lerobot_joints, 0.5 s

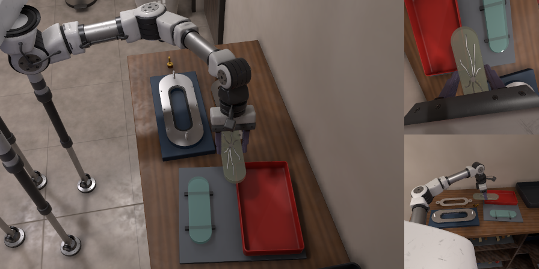R joints -27 93 80 79 81 85 27, 834 -190 115, 6 -30 -95, -98 -19 0, 58. Torso joints 614. Camera 813 -803 990, -6 60 -80, 99 10 1
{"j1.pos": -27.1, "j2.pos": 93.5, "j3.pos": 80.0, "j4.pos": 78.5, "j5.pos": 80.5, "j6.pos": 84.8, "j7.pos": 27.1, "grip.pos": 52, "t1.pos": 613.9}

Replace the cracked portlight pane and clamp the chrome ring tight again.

{"j1.pos": -1.6, "j2.pos": 94.8, "j3.pos": 82.0, "j4.pos": 39.1, "j5.pos": 81.4, "j6.pos": 85.7, "j7.pos": 43.5, "grip.pos": 43, "t1.pos": 614.0}
